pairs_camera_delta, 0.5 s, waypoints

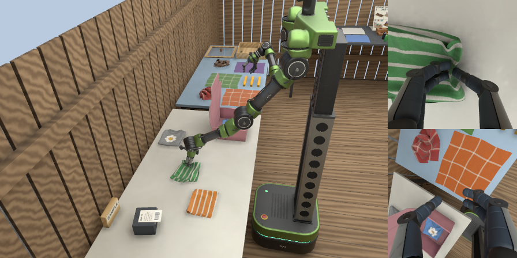R 428 -465 2413, -28 68 68, 93 1 37, 40, tips 0 -29 146, 12 28 146, -12 28 147. L -25 224 1949, -14 78 61, 35 -53 77, 1, tips 0 7 140, 12 -10 143, -12 -11 143. Base. Camera 1299, -7 -82 -56

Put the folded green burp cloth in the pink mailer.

R: position x=+0 y=+0 z=+0 grip=-1 thumb thumb_x=+0 thumb_y=+0 thumb_z=+0 index index_x=+0 index_y=+0 index_z=+0 middle middle_x=+0 middle_y=+0 middle_z=+0 | L: position x=-1 y=+4 z=-4 rotation rx=+0.1 ry=+0.0 rz=-0.1 grip=-1 thumb thumb_x=+0 thumb_y=-13 thumb_z=-5 index index_x=+0 index_y=+12 index_z=-4 middle middle_x=+0 middle_y=+13 middle_z=-4
